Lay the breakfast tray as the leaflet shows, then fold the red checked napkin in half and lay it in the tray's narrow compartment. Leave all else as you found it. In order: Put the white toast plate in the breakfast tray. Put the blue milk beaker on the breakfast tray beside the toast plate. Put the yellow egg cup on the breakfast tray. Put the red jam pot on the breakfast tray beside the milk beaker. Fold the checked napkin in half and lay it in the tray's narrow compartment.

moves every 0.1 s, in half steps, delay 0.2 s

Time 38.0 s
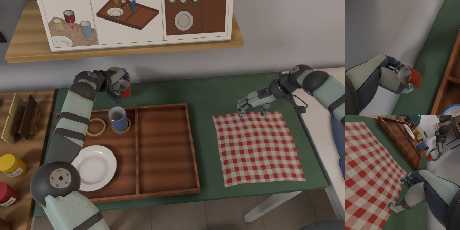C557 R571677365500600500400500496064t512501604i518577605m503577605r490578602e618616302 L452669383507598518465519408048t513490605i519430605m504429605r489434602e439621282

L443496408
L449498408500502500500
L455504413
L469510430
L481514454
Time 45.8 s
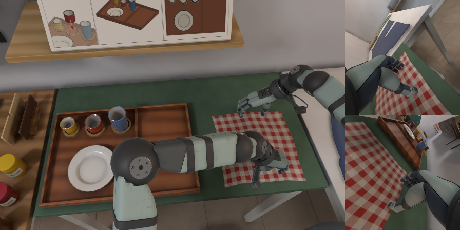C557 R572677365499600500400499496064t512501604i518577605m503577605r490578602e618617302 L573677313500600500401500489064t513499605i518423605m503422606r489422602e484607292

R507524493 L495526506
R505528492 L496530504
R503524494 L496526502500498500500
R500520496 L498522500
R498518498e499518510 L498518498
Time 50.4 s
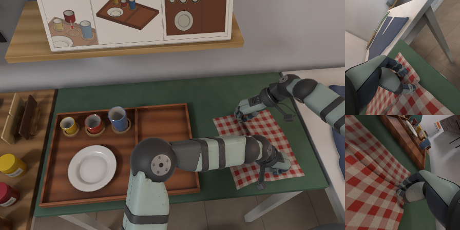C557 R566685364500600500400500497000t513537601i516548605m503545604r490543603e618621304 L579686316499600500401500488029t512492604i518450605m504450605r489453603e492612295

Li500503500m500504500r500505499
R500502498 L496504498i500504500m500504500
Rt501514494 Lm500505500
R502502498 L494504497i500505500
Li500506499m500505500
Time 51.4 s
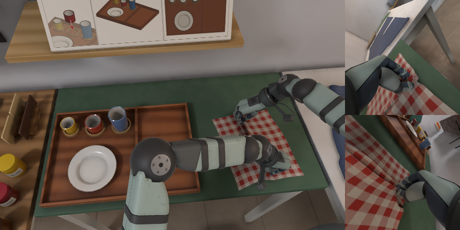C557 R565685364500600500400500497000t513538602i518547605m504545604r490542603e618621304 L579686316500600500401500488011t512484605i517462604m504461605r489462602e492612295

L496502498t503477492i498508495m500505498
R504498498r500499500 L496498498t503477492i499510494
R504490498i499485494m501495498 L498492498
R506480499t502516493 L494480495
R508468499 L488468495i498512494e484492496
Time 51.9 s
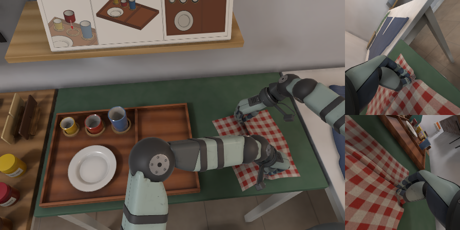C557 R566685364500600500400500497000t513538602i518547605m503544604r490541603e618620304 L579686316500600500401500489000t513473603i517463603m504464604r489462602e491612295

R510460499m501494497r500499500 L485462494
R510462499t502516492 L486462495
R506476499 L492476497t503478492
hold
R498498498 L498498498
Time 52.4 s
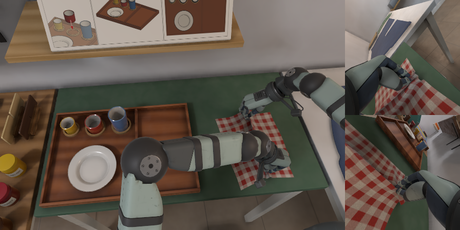C557 R569677364500600500400500497000t514538602i521545605m504544605r490540603e618617302 L576679316500600500401500488000t513473603i518464603m504464604r489462602e488609293

hold
hold
hold
hold
R500478498508502501500t502515493 L498480500500498500500
R500458500514504501500t501514493i496489495 L498458502500496500500t502480493i498511495m500505498
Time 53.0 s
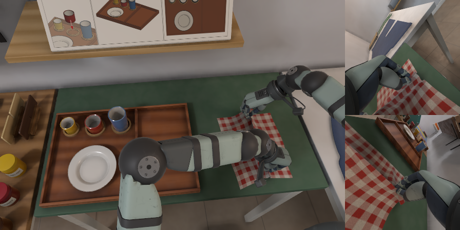C557 R569676364500600500400500497000t514538602i521545605m504544605r490540603e618616302 L576678315500600500401500488000t513473604i518463604m504464604r489462602e488608293

R500444498520506504500t501513495i496489496m500495498 L498442500500494500500t502482493i498510495
R500440498522506504500t501512495i496490496 L496438500500492500500t502482494m500504498
R500438500522506504500t501511495 L496434502500492500500t502482494i498509496
R498438500522506502500t501512495i497488496m500494498r500499500e520486478 L494436501500492500500t502483494
R492440499524506503500 L488438501500492500500
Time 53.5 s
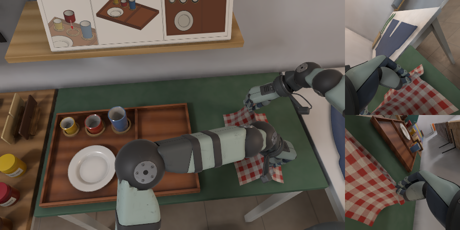C557 R569664365497599515400497501000t513538602i519546606m504544605r490540603e624610295 L576665316500600500401500483000t513473604i518463604m505464605r489462602e487601287

R484444500522506504500t502512495i498488495 L480442500500492500500i498508496
R466456498520506504500 L462452500500492500500i498507496
R454466499518506504500i499488495m500494497 L448464501500494500500
R450476501516504502500 L446478500500496500500t502484494i499508496e454498493
R458486500510502501500 L454486499500496500500
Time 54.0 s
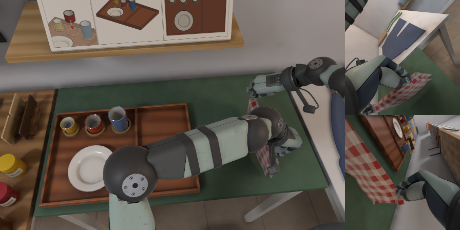C557 R566651365496594533400493506000t512537603i518545606m504543605r490539603e628607290 L571651317500600500403500477000t512473604i517463603m506463605r489462602e483596283

R476494497506502501500 L474494499
hold
R500498498
hold
hold
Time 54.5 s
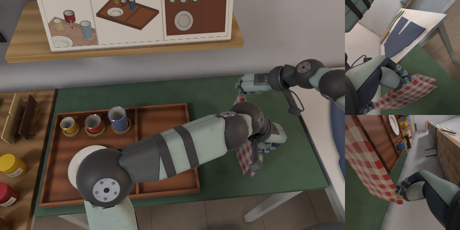C557 R557648366496591541401492508000t513537603i519545606m504543605r490539603e626606290 L562648318500600500403500474000t512474604i518465603m506463605r489462602e475595281

R472500495 L472498495
R447500492502500500500 L445500492
R423500490 L423502490
R413498487504500500500 L415502489500498500500
R413500487504502502500 L413502489
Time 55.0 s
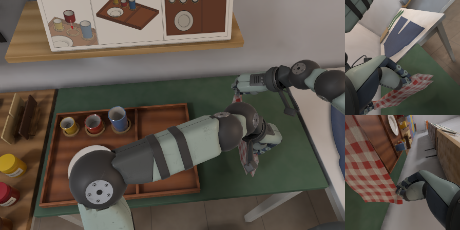C557 R550648365496591542401492508000t513537603i519545606m504543605r490539603e620604293 L555648317500600500403500474000t512474604i518465603m506463605r489462602e466596279

R413500487 L413502487
R415502489504500500500e441500522 L415504487500498500500
R417504489504500500500 L417508489
R429512490 L427514490i498505497
R439518490 L439518492e454524481
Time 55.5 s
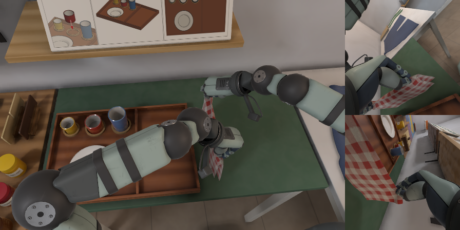C557 R526648363495589544401491508000t513537603i519545606m504543605r490539603e605603297 L531649315500600500404500473000t512474604i518465603m506463605r489462602e447599270

R447524490 L447524492i498506497e459526486
R450528493 L450528493e463526484
R450530493498500502500 L452530493
R452530493496500500500 L452532493
R456532493492500499500 L454534493
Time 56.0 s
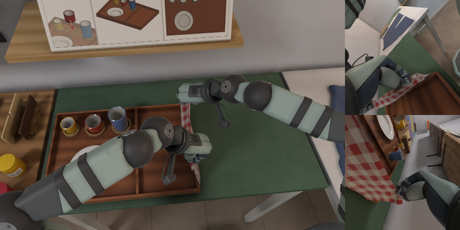C557 R512654361496589545401491508000t513537603i519545606m504543605r490539603e596604300 L516655313501600500404500473000t512473604i517465603m506463605r489462602e437605265

R458536494490500499500 L458534494
R458536496490500499500 L460536496
R460534496490500499500 L458536496
R460536494490500501500 L458536494
R460536494490500501500 L460536494
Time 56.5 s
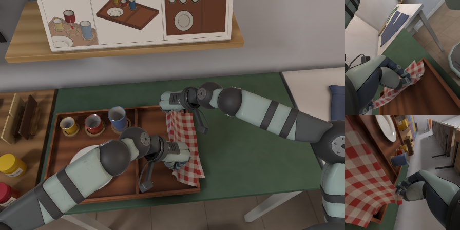C557 R498664360496593537401493509000t513537603i519545606m504543605r490539603e581611304 L503666312501600500404500473000t512473604i518465603m506463605r489462602e427613259

R464534496490500499500 L464534494
R468534497490500499500 L468534495502500502500
R470534497490500499500 L471534493
R472534497490500499500 L471534493
R474532497490500499500 L472532495
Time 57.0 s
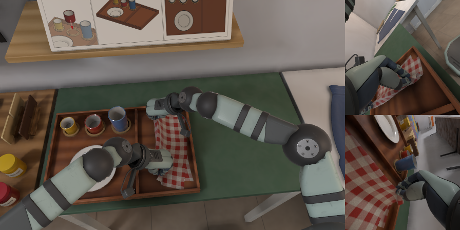C557 R488673359497596529401494510000t513537603i519545606m504543605r490539603e571617306 L493675311500600500404500473000t512473604i518465603m506463605r489462602e422618256

R476530496492500501500 L476530496
R486516497496500502500 L486518497
R498504498
hold
hold
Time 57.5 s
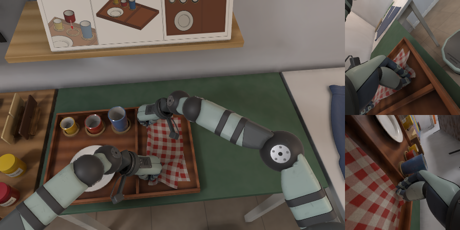C557 R481681358497598521401495510000t513537603i519545606m504543606r490539603e563624306 L486683310500600500404500473000t512473604i518465603m506463605r489462602e419624253

hold
hold
R504500498 L504498498
R506500499
hold
hold
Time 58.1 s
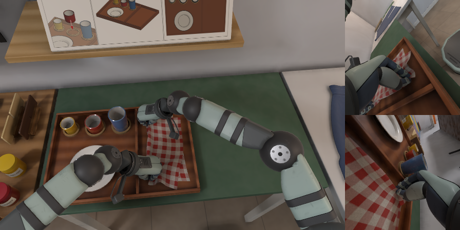C557 R481681359497598521401495510000t513537603i519545606m504543605r490539603e563624306 L486683310500600500404500473000t512473604i518465603m506463605r489462602e419623253

hold
Rt501510496i498491496m500497498r499502500 Lt502486495i499503498m498502498r500498501
Rt501498500i499502499m500507500r499508500 Lt502496498i500491502m498491500r499488502
Rt500483502i499515500m500513500r499521501 Lt501508500i500478502m500478501r499481502
Rt500478502i500517500m500516500r500522500 Lt501513501i500477502m500475501r500477500
R502498498t500481501i500515500m500515500 Li500479500
Rr501508499 Li500489500m499491500
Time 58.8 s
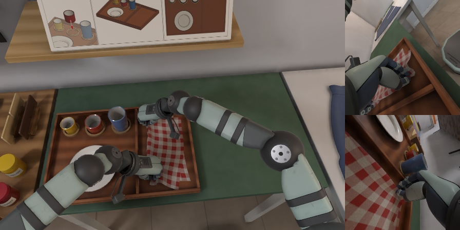C557 R481681359497598521401495510003t513533604i518549606m504549605r489547603e563624306 L486683310500600500404500473004t513472603i518456605m504455605r489452603e419623253

Lr501497499
Rt500499500 Li500499500
hold
hold
R502496498 L502496498
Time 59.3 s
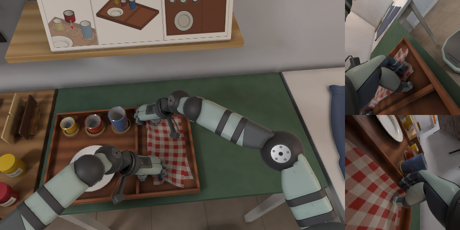C557 R481681359497598521401495510036t513515605i518564606m504564605r490564602e563624306 L486683310500600500404500473036t513485604i518437605m503436605r490436602e419623253

R502490498 L502492498
R502482498 L502484498
R502476498 L502476498
R502468498 L502468498
R502464496 L502464498
R502470496 L502470498e502496502
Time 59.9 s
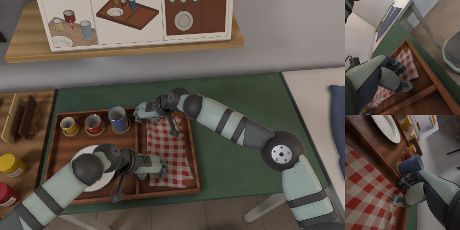C557 R481677359497598521401495510036t513515605i518564606m504564605r490564602e563622305 L486678310500600500404500473036t513485604i518437605m503436605r490436602e420622252

L502484498
hold
hold
hold
hold
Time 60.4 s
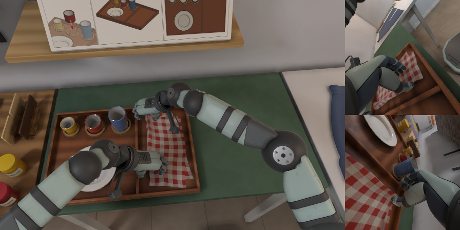C557 R481673359497598521401495510036t513515605i518564606m504564605r490564602e562621304 L486674310500600500404500473036t513485604i518437605m503436605r490436602e420621252

L504500496
hold
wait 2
R526498501t500497500i500503500m500503500r500503500 L526500501t500503500i500496500m500497500r500497500
R552500503t500494500i500506500m500506500r500507500e544496519 L552502505t500507500i500493500m500493500r500493500
R572500508500500500500t500491500i500509500m500509500r500510500 L571502510500500500500t500509500i500491500m500491500r500491500
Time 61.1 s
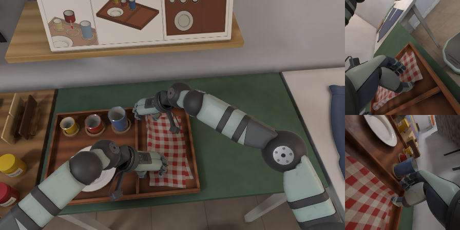C557 R481673359497598521401495510036t513515605i518564606m504564605r490564602e562621304 L487674310500600500404500473036t513485604i518437605m503436605r490436602e420621252

R582502509t500489500i500510500m500511500r500511500 L581502511
R584502509t500490500i500509500m500509500r500509500 L586502509
R584502509m500506500 L586502509t500502500
R580502508 L582502509
R574504506 L576504508
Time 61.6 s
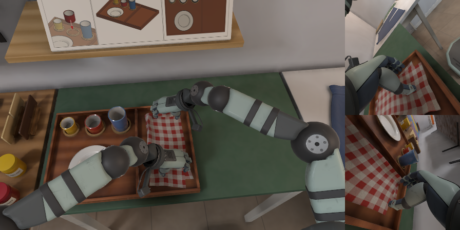C557 R502674361498598521401495510062t512502605i518577606m503577605r490578602e584617308 L507675312500600500404500473054t512494604i518427605m503427605r490426602e431613267

R556510504 L556510506
R536516504 L534516504
R516522500 L516524502
R506526499 L506526499e502520518
R502528498 L500528498e498520516
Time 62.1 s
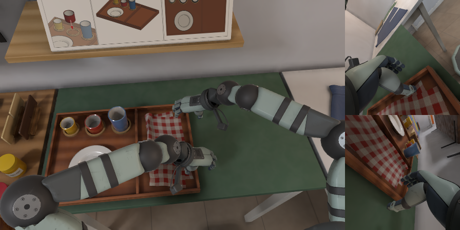C557 R516676363497598521401495510066t512500605i518578606m503578605r490579602e595616308 L522678314499600500404500473056t512495604i518427605m503427605r490426602e440610275

R500526498 L500526498
R500514498 L500516498
hold
hold
R500502500 Lt501498500
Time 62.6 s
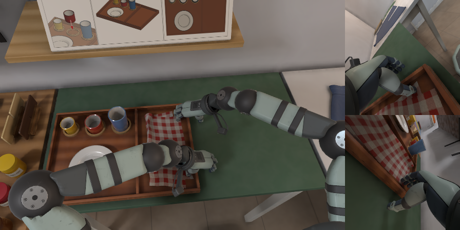C557 R517683363498598521401495510066t512500605i518578606m503579605r490579602e595619309 L523683314500600500404500473057t512496604i518427605m503427605r490426602e440613278

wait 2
R500502500 L498506496t502498501
R498504502 L497506494t502497501
R493504505 L493506489
R491504509i500500499 L492506485
R489504511 L490506481
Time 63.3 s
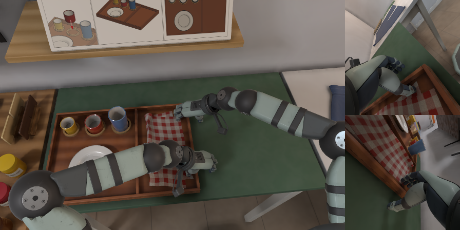C557 R517683363497598521401495510066t512500605i518579606m503579605r490579602e595620310 L523683314499600500404499473056t511495604i518427605m503427605r490426602e440613278

R489504511 L490506481t505500500
R491502509 L490506483
R493502507 L491506487t505502500
R495500506 L495502489t505503500
R500492502i500500501 L497496492t505503501
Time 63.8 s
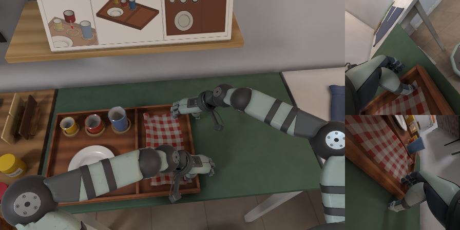C557 R514683366497598521401495510066t512500605i518579605m503579605r490579602e591621310 L520683311499600501404500473053t511492604i518427605m503427605r490426602e438613275

R500478500 L499482494t505503501
R500462498 L500464496t502502500
R500454496 L500454498t498500500
R502456496 L500456498t497500499
R502472498 L502472498t497499500
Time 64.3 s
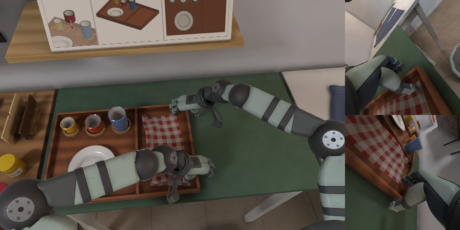C557 R513679367498598520401495510066t512500605i518579605m503579605r490579602e589619309 L520680309500600500404500473056t516496605i518427605m503427605r490426602e437612273

L502490498
Lt499500500
hold
R500496496 L502496498
R502488496 L500478496
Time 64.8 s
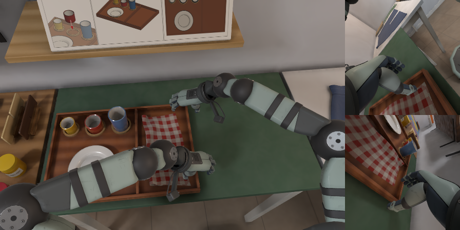C557 R513673367498598520401495510066t512500605i518579605m503579605r490579602e589616308 L520674310500600500404500473055t513495605i518427605m503427605r490426602e437609271

R507476495500502502500e504500500 L494458495
R520466480495506506500 L473446491500498496500
R538460464491510509500 L449442485503498492500
R549456455489514511500 L434446479503498490500
R551458451487514513500 L426450476503498490500
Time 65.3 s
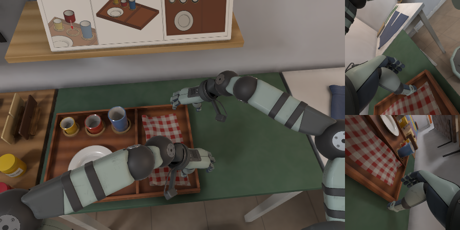C557 R515669365496598519401494512066t512500605i518579605m503579605r490579602e592615307 L517666309501600500404501472056t513495605i518427605m503427605r490426602e434608266

R553462451485514512500 L426454478503498490500
R551466455487514513500 L432458481503498490500e461542448
R540470464489512511500 L447466484503498492500e474534463
R529480475491508507500 L463476488500498496500e484520476
R516490486 L481488492
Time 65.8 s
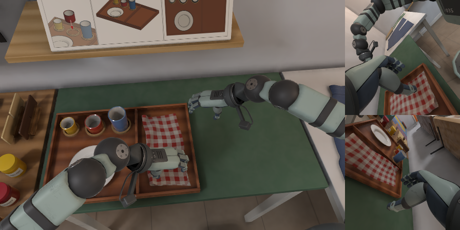C557 R528658352487599509405485526066t512500605i518579605m503579605r490579602e614611301 L498653304511599504405512471056t513495605i518427605m503427605r490426602e420617248

hold
L502498500
hold
R502498498
hold
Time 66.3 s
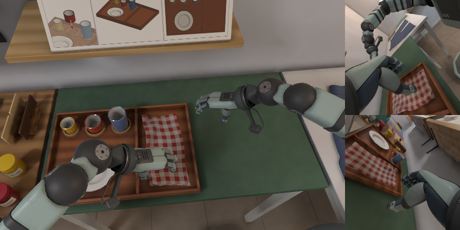C557 R531656349484599505406483530066t512500605i518579605m503579605r490579602e619611299 L493650303513599504406514470056t513495605i518427605m503427605r490426602e418620245

hold
hold
hold
hold
hold
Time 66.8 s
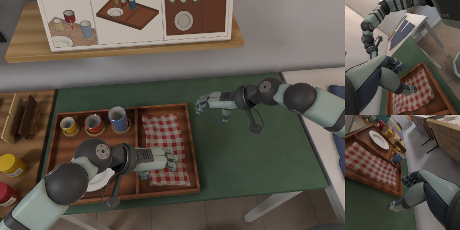C557 R531656349484599505406483530066t512500605i518579605m503579605r490579602e619611299 L493650303513599504406514470056t513495605i518427605m503427605r490426602e418620245

hold
hold
hold
hold
hold
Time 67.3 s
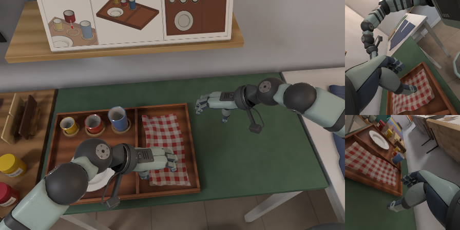C557 R531656349484599505406483530066t512500605i518579605m503579605r490579602e619611299 L493650303513599504406514470056t513495605i518427605m503427605r490426602e418620245

done
